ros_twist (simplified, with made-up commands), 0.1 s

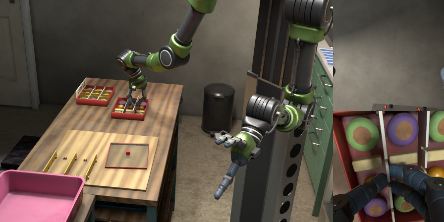R 109 -681 54, 7 -7 -100, 74 -66 10, 0, tips 0 -8 145, 12 7 146, -12 8 146. L 531 383 423, 94 34 0, 0 0 -100, 126, tips 0 75 145, 12 -74 147, -12 -74 147. Base. Camera 1175 1027 1023, -53 -72 -45, -81 58 3

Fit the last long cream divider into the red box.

right_twist: {linear: {x: 0.003, y: 0.006, z: -0.012}, angular: {x: 0.00, y: 0.00, z: 0.00}}
right_gripper: {position: 0.000}
right_thumb: {thumb_x: 0.000, thumb_y: 0.000, thumb_z: 0.000}
right_index: {index_x: 0.000, index_y: 0.000, index_z: 0.000}
right_middle: {middle_x: 0.000, middle_y: 0.000, middle_z: 0.000}
left_twist: {linear: {x: 0.000, y: 0.000, z: 0.000}, angular: {x: 0.00, y: 0.00, z: 0.00}}
left_gripper: {position: 0.126}
left_thumb: {thumb_x: 0.000, thumb_y: 0.000, thumb_z: 0.000}
left_index: {index_x: 0.000, index_y: 0.000, index_z: 0.000}
left_middle: {middle_x: 0.000, middle_y: 0.000, middle_z: 0.000}
cmd_vel: {linear: {x: 0.000, y: 0.000}, angular: {z: 0.00}}
